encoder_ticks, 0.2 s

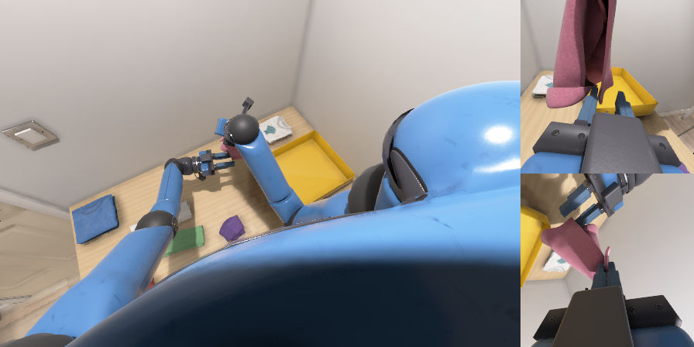R joints -16 7 131 -8 -97 -131, 533 -112 379, 66 6 -75, 42 80 44, 6. L joints -11 31 35 84 -88 -114, 520 -100 216, -21 -97 -10, -98 21 0, 34. Torso joints 806. Base. Camera 87 -27 931, 40 -19 -89, -43 -90 0
1860,2124,3544,1962,943,553,6,1918,2405,2446,3007,1044,754,34,806,0,0,2048

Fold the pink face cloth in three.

1860,2124,3544,1962,944,552,7,1911,2393,2466,3014,1058,763,34,806,0,0,2048
